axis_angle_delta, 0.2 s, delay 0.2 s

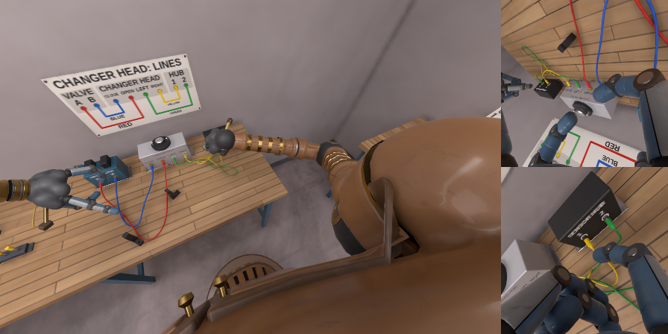R 746 -140 149, 69 1 -72, -72 -1 -69, 0, tips 0 28 136, 30 0 179, 0 -25 91, -29 0 179. L 627 345 241, 26 -56 -79, -33 71 -62, 39, tips 0 29 162, 146 0 158, 0 -29 163, -146 0 157. Base. Camera 102 -30 808, 52 -26 -81, -44 -90 0

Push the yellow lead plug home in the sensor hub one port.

right position: -6.6 1.2 4.7; rotation: -0.02 -0.82 0.57 4.8; thumb: 0.0 0.6 -1.4; index: 0.0 0.0 0.0; middle: 0.0 0.1 1.3; ring: 0.0 0.0 0.0
left position: 0.0 0.0 0.0; rotation: 0.18 -0.98 0.06 0.1; gripper: 3.9; thumb: 0.0 0.0 0.0; index: -0.1 0.0 0.1; middle: 0.0 0.0 0.0; ring: 0.0 0.0 0.0
